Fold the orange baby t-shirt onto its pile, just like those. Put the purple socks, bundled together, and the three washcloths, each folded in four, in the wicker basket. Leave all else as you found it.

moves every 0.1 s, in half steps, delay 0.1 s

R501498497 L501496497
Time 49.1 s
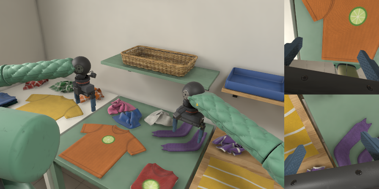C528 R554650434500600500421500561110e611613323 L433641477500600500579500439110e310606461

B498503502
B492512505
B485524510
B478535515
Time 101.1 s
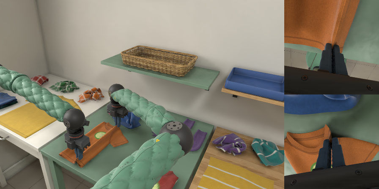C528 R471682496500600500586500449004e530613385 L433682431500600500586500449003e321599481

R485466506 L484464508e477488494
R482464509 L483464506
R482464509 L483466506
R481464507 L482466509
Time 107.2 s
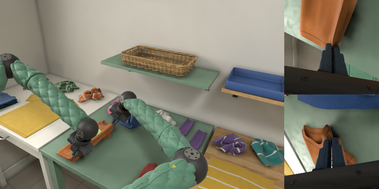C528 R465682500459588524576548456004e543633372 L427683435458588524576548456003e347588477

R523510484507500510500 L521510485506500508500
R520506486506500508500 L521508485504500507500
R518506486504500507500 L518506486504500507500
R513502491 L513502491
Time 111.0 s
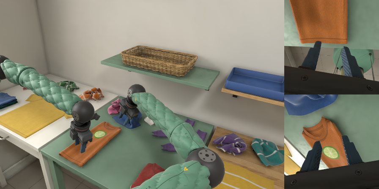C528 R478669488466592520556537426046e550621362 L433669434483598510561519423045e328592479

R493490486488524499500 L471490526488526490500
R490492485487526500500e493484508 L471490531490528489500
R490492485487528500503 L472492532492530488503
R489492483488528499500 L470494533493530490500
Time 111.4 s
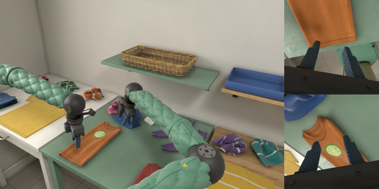C528 R477667486470594518541530414048e549616362 L427667441493600505545507411048e312597479

R490492480488530499500 L470494533493530490500
R490492480489530501500 L475492535493532490500
R489494479489528501500 L479492533495532491500
R488496477489530501500 L481496532495532491500
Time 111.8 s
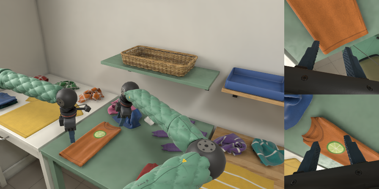C528 R474666482473595516521522405048e549612362 L422666449501600500524500403048e298603478

R488494477489530501500 L484496531495530491500
R487496475489530501500 L491496531497530490500
R487498475491528500500 L497498529497530490500e482516496
R484500472491528500500 L502502530498530492500e488520499
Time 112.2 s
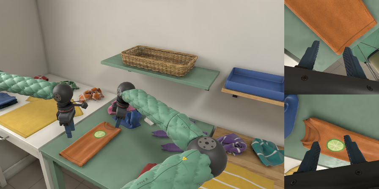C528 R471666478476596514499515401048e549609361 L419666456507600496501496400048e290607476

R476504470491530500500 L505502536500530491500e491522500
R468508469491530500500 L508508538500530491500
R463512467491530500500 L511510544500530491500
R458514466491530500500e489492514 L516516544502530490500
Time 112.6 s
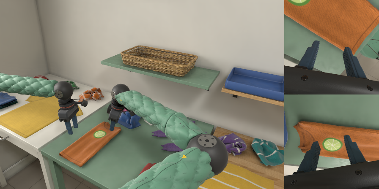C528 R465668472480597513477508403048e549607361 L420668464512599493478495403048e287612476

R455516465492530502500e489492514 L519516546503530492500
R456514466492528502500 L520516544503528492500
R464514469494524501500 L519514537504524494500
R472512476496518500500 L515510528502518495500
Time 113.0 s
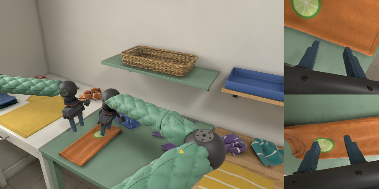C528 R456672465482598511456502410048e547604363 L424672474517598490457498410048e289616477

R480506483497512499500 L511506517503512496500
R490502489498506501500 L506502508502506499500
hold
hold
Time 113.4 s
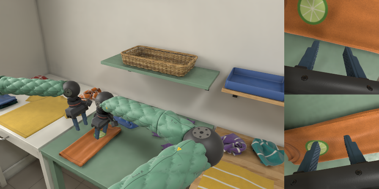C528 R453674462482598511449500414048e547604363 L426673478518598490450500413048e290617477

hold
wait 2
R503496496 L503496496
hold
hold
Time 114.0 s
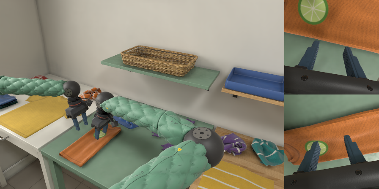C528 R453674462482598511450500414048e547604363 L426673478518598490450500413048e290617478

hold
R499504498500500500503 L503502496500500500503
R499510498 L504508495
R500516500499500498500 L508516494
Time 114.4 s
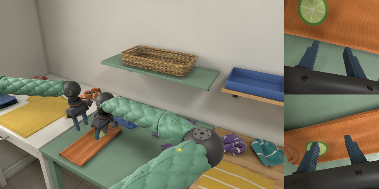C528 R453675462482598511450500414051e547604363 L426674478518598490450500413051e290617478

R498522501 L512522492501500502500e524508508
R496528502499500498500 L515530490e527508509
R496534502499500498503 L518534491503502501503
R498530501498500496500 L516532492503502501500
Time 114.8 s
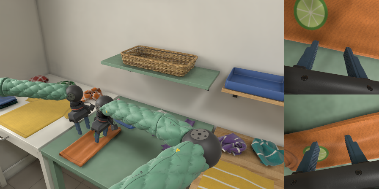C528 R452681463484598510450500414054e546607366 L429681477517598490450500414054e294619479

R498526501 L512526494502500504500
R498518501 L510518493
R500512500 L508510494
R501504497 L504504495
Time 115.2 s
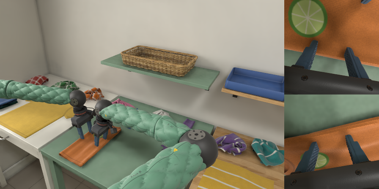C528 R452686464485598509450500414054e545609367 L431686476515598491450500414054e297620480

R501500497
hold
hold
L501498497
R499500498 L501502497
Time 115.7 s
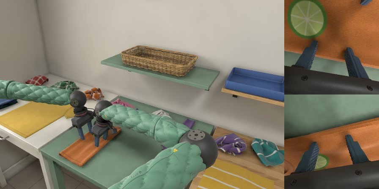C528 R452687464485598509450500414054e545609367 L431686476515598491450500414054e297621480

R499504498 L503504496
R499504498 L503504496
R499502498 L501502497
R499502498 L501502497
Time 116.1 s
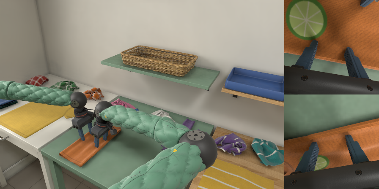C528 R452688464485598509450500414054e545610368 L432688476515598491450500414054e298621480

R499504498 L500502496
R499504498 L503504496
R499504498 L503504496
R501504497 L501502497
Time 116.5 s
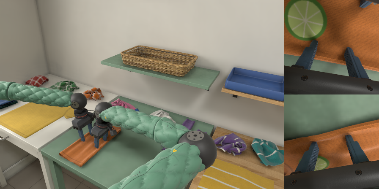C528 R451689464485598509450500414054e544611368 L432689475515598491450500414054e298622480

R501504497 L501502497
R499504498 L501502497
L501502497
hold
L501502497
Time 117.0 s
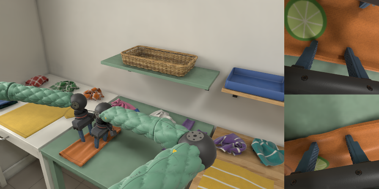C528 R451689464485598509450500414054e544611368 L432689475515598491450500414054e298622480

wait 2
R499502498500500500496 L501502497500500500496
L501504497
R499504498
L501502497
hold
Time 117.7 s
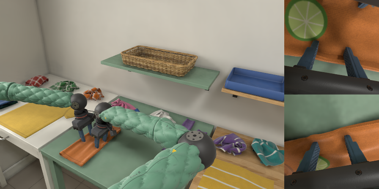C528 R451690464485598509450500414051e544611369 L432689475515598491450500414051e298622480

hold
R500504496500500500495 L501502497500500500495
hold
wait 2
R498502496500500500495 L501502497500500500495
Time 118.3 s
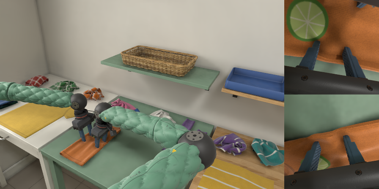C528 R451690464485598509450500414046e544611369 L432689475515598491450500414046e298622480

L501504497
R499504498
L501502497
R501504497500500500495 L501502497500500500495
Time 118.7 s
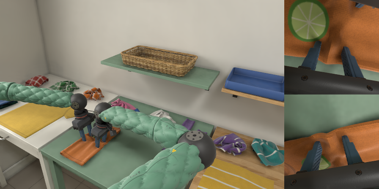C528 R451690464485599509450500414041e544611369 L432689475515598491450500414041e298622480

hold
L501502497500500500497
hold
R500502496500500500495 L501504497500500500497
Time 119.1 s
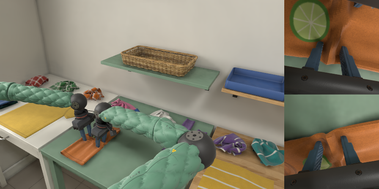C528 R451690464485599509450500414037e544611369 L432689475515598491450500414034e298622480

hold
R499504498
hold
L501502497
hold
hold
L501504497
hold
L501502497
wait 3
L501504497
hold
hold
L501502497
hold
hold
L501504497
hold
hold
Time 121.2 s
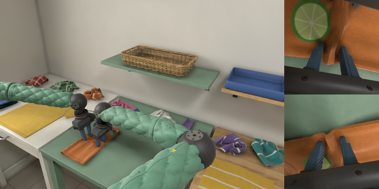C528 R451690464486599509449500414032e544611369 L432689475515598491450500414031e298623480

L501502497
hold
L501504497
hold
hold
hold
L501502497
hold
hold
L501504497
hold
hold
L501502497
hold
L501504497
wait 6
L501502497
hold
L501504497
hold
hold
hold
hold
R501504497501500502495 L501502497500500500495
hold
hold
L501504497
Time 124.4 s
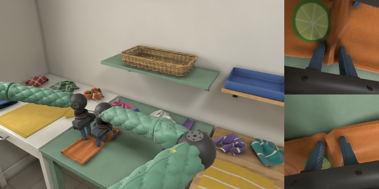C528 R451690464485598509449500414027e544611369 L432689475515598491450500414027e298623480

hold
hold
R498504496500498500495 L501504497500500500495
hold
R499504498500500500497
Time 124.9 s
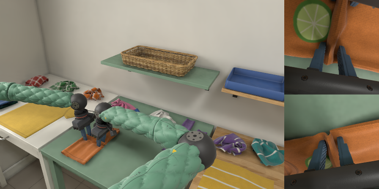C528 R451690464485598509450500413023e544611369 L432689475515598491450500414022e298623480

hold
R500504496500500500497 L499502498500500500495
hold
L501504497
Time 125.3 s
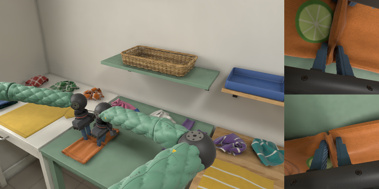C528 R451690464485598509450501413018e544611369 L432689475516598491450500414018e298623480

hold
R501504497500500500495 L499504498500500500495
hold
hold
L501504497
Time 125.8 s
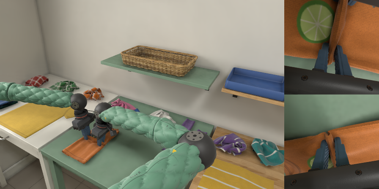C528 R451690464485598509450501413014e544611369 L432689475516598491450500414014e298623480

R499504498500500500493 L501504497501500502493
R499504498500500500493 L501504497501500502493
L499504498500500500500
hold
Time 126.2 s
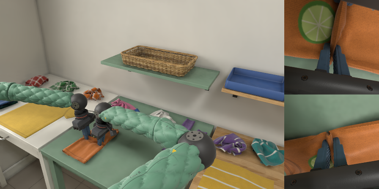C528 R451690464485599509450500414009e544611369 L432689475515598491450500414008e298623480

hold
hold
hold
R500504496
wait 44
R501498497 L499496498
R501488497 L499486498
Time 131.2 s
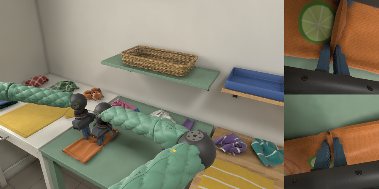C528 R451689464485598509450501413009e544611369 L432689475515598491450500414008e298623480

R498474496 L499472498
R498460496498500501500 L500460496
R500450496 L500450496
R503444496 L500446496501500502500e507478501
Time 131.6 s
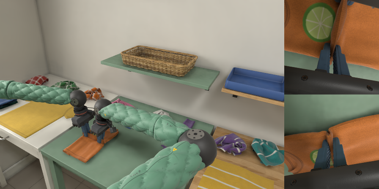C528 R451682464485599508450500414008e544608368 L432682475515598491450500414008e297620480

R503444496 L501444497
R504446498 L501444497
R504442498 L502442499
R504444495 L503444496
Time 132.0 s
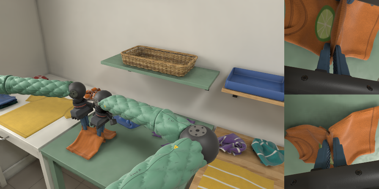C528 R452671464485599508450500413008e544603366 L432671475515599491450500414008e298615479

R508440494 L508440494e514478502
R512438492 L512440492e521476502
R513438491 L514438493e526474502
R515444490 L517444489
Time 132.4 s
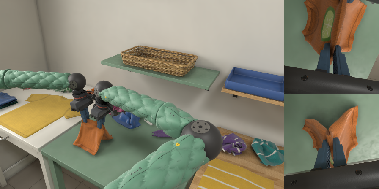C528 R454658463485599508450500414008e545597363 L434658474515599491450500414008e300609479

R518448491 L519446488
R520452487 L520452487
R522460486 L522460486
R524466485e508492485 L524466485
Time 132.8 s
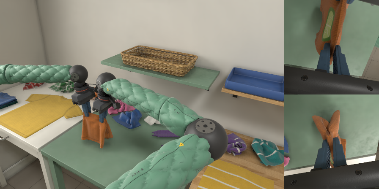C528 R458649461485599508450500414008e547593359 L438649472515599491450500414008e304604480

R528474484e509492482 L528472484
R532474479e513500478 L532474479
R539476475e518506473 L539476475
R543476474 L544476473
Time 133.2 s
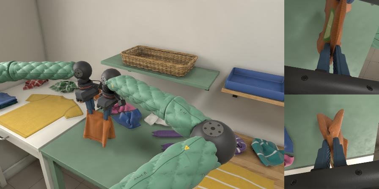C528 R465644457485598508450500414008e550591352 L445643469515599491450500414008e312601480

R548480471 L548480471
R550482470 L550482470e558488504
R552482469 L552482469e562486502
R550484470 L551484467e562492502
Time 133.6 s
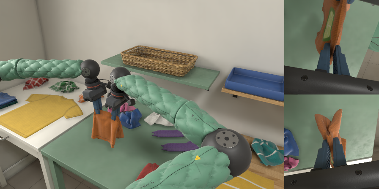C528 R475640451485598508450500413008e555591342 L456640463515599491450500414008e323597480

R550488470 L549488468e564498501
R550490470 L550490470e561498500
R545492470 L546494472e558500499
R545492470 L544494473e555500499
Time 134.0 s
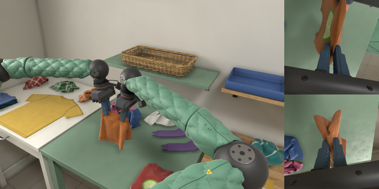C528 R486638445485598508450500413008e559592332 L467638456514599491450500414008e334595480

R544494471 L544496471
R543496474 L544496471
R543496474 L543496474
R543496474 L543496474
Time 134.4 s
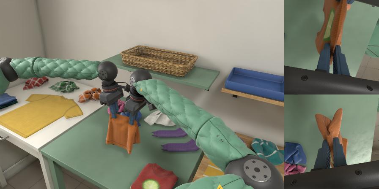C528 R496638439485598508450499414008e563595323 L477638451514599491450500414008e345594479

R544494471 L544496471e559500492
R544494471 L544496471e556498491
R542496472 L544496471e555498490
R543496474 L543496474e555504490
